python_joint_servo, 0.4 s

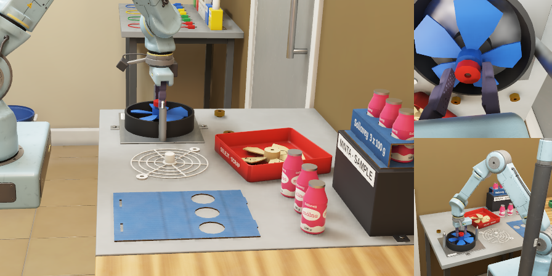R joints -30 36 6 112 -16 38 25, 447 271 71, -1 0 -100, -9 100 0, 39. Torso joints 516. Base. Camera 319 -1387 572, 14 93 -34, 99 -14 4
arm.servo_j([-0.526, 0.624, 0.112, 1.953, -0.282, 0.671, 0.442])
arm.gripper.move(0.039)
torso.move(0.516)
base.move(0.000, 0.000, 0.000)

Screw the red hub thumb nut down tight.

arm.servo_j([-0.351, 0.618, 0.343, 2.018, -0.531, 0.657, -0.244])
